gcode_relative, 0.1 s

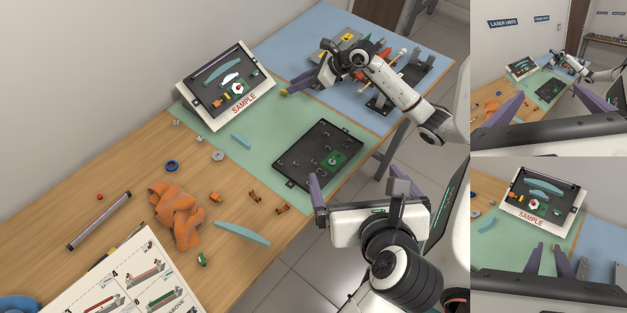R 637 -392 75, 69 12 -71, 17 -99 -1, 30. L 307 74 390, 44 -75 -50, -82 -56 13, 128. Base. Camera 267 499 963, 34 -49 -80, -84 -54 -2

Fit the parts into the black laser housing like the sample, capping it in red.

T1 G91 G1 X9.4 Y-4.3 Z-3.1 A-0.1 B2.0 C-1.5 S29.6
